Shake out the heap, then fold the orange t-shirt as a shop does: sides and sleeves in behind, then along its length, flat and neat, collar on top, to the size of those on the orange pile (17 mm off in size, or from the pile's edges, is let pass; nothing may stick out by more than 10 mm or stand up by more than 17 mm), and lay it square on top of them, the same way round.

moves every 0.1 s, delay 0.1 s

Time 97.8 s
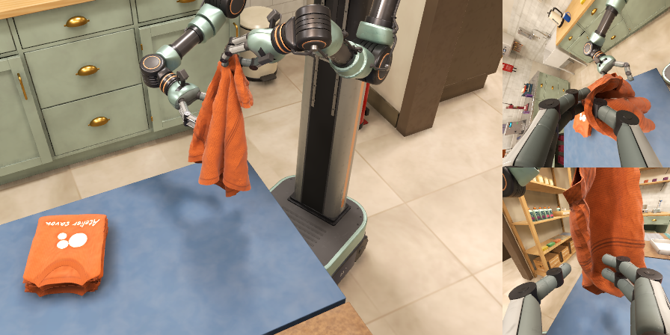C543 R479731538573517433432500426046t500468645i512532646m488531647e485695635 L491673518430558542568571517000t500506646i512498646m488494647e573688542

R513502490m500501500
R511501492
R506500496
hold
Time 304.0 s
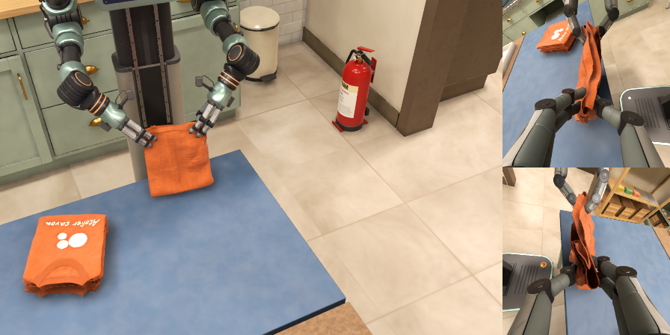C543 R433751545572569498530466411002t500487646i512506647m488506648e368704621 L464751555443569455470534589004t500512647i512493647m488490646e469704655

R499483504513500504500 L499483504513500504500
R498483505513500504500 L498483506513500505500
R498485506513500504500 L498485507513500505500
R499488507511500504500 L499488506511500504500
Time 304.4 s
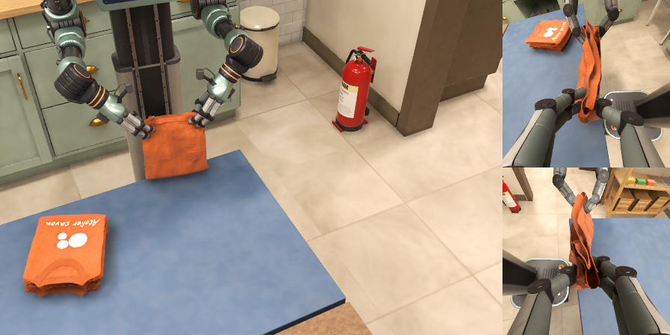C543 R432745547568573511531485406002t500487646i512506647m488506648e370707616 L464745558439572468469515594003t500513647i512493647m488491646e470707650

R499491505508500503500 L499491505508500503500
R500495503
R500498501502499500500
hold
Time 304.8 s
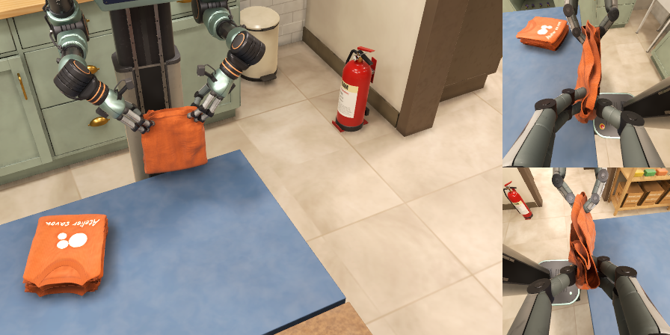C543 R432743548566573517532493405002t500487646i512506647m488506648e372708615 L463743559437573473468508594003t500513647i512493647m488491646e470708648

hold
L500499500
R500498501 L500498500501500500500
R500494501e499492501 L500494500e499493499
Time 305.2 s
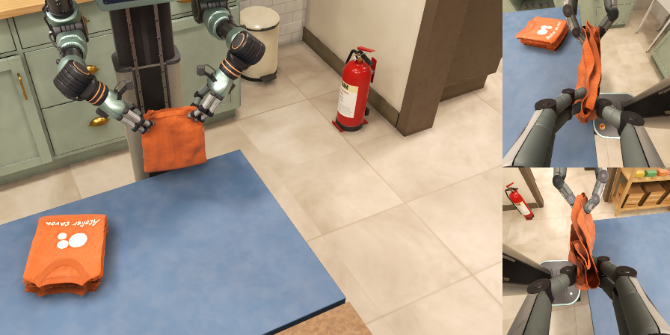C543 R432742548566573517532493405002t500487646i512506647m488506648e372709614 L463742559437573473468507595003t500513647i512493647m488491646e470708648

R499486501e499484501 L500486501e499484500
R499478500e500478500 L500478501e500478500
R500473500e501478500 L500473501e499478499
R500473500e502478499 L500473500e499478499
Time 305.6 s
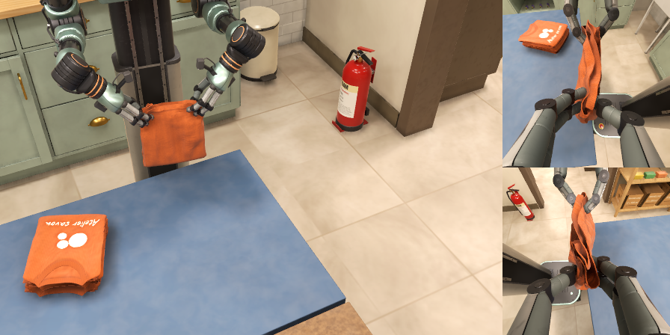C543 R432734548566573517532493405002t500487646i512506647m488506648e372701614 L463734559437573473468507595003t500513647i512493647m488491646e470701648

R500476500e501478500 L500476500e499478499
R500477500e500478500 L500477500e500478500
R500480500e499478500 L500480500e500478501
R500487501e499481501 L500488501e501481501
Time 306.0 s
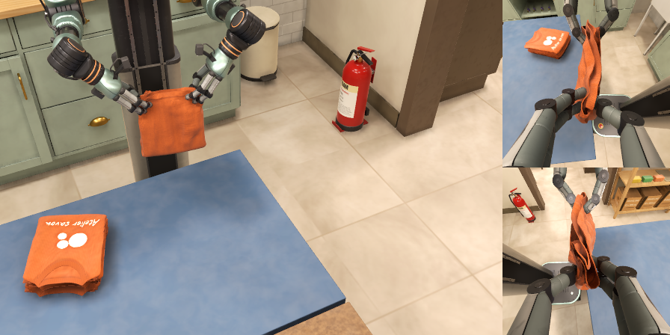C543 R432724548566573517532493405002t500487646i512506647m488506648e372692614 L463724559437573473468507595003t500513647i512493647m488491646e470692647

hold
hold
L500499500
hold
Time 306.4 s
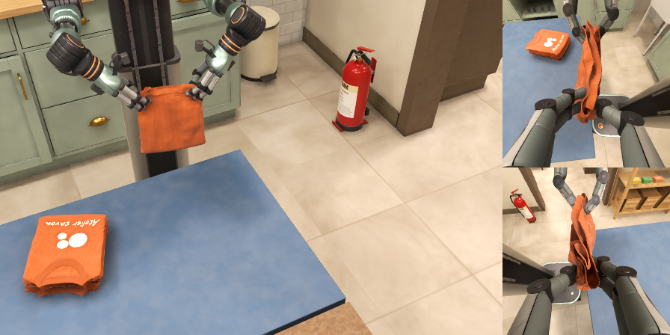C543 R432724548566573517532493405002t500487646i512506647m488506648e372689614 L463724559437573473468507595003t500513647i512493647m488491646e470689648

hold
hold
hold
hold
B500499499
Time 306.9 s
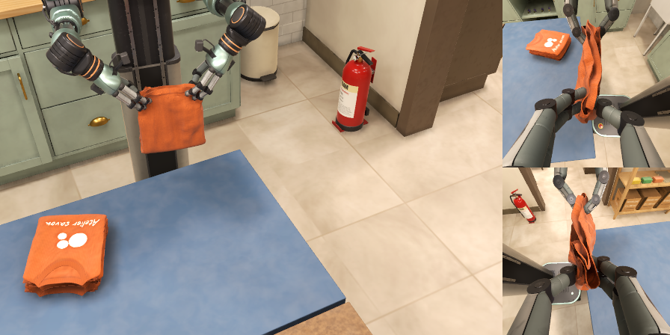C543 R432724548566573517532493405002t500487646i512506647m488506648e372689614 L463724559437573473468507595003t500513647i512493647m488491646e470689648

B502491495
R499500500 B505478489
B508463481
B510452475
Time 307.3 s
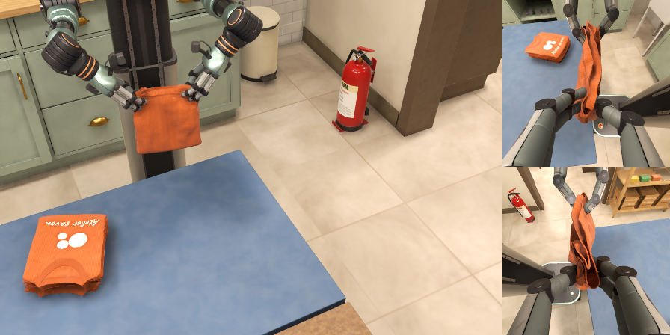C543 R425724545566574515529493405002t500487646i512506647m488506648e364689612 L457724555436573475471507595003t500513647i512494647m488491646e464689642

B512444470
B513439469
B513439468
R503498502 B512444470
